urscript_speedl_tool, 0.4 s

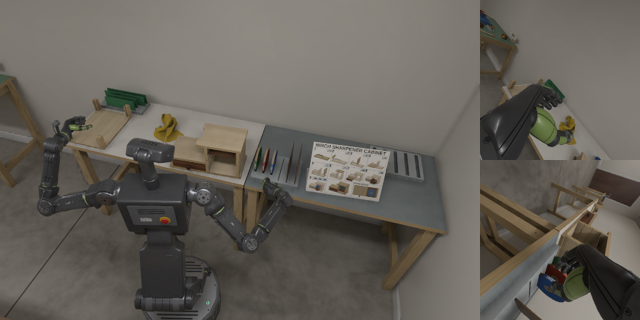R 202 1437 1213, 28 36 89, -95 23 21, 25, tips 15 27 124, 21 67 125, 4 67 125, -13 67 121, -28 69 109. L -769 1068 1302, 70 26 67, 69 2 -73, 60, tips 15 -10 124, 21 -85 126, 4 -84 126, -13 -85 122, -28 -87 109. Base. Camera 1528, 1 71 70, 100 -1 0

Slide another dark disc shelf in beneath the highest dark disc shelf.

speedl(in_tool([-0.080, -0.150, 0.065, -0.18, 0.22, 0.50]), a=5) # right
rq_move(189) # right
set_thumb([0.000, 0.000, 0.000]) # right
set_index([0.000, 0.000, 0.000]) # right
set_middle([0.000, 0.000, 0.000]) # right
set_ring([0.000, 0.000, 0.000]) # right
set_little([0.000, 0.000, 0.000]) # right
speedl(in_tool([0.000, 0.000, 0.001, 0.00, 0.00, 0.00]), a=5) # left
rq_move(96) # left
set_thumb([0.000, 0.000, 0.000]) # left
set_index([0.000, 0.000, 0.000]) # left
set_middle([0.000, 0.000, 0.000]) # left
set_ring([0.000, 0.000, 0.000]) # left
set_little([0.000, 0.000, 0.000]) # left
set_base([0.000, 0.000, 0.000])
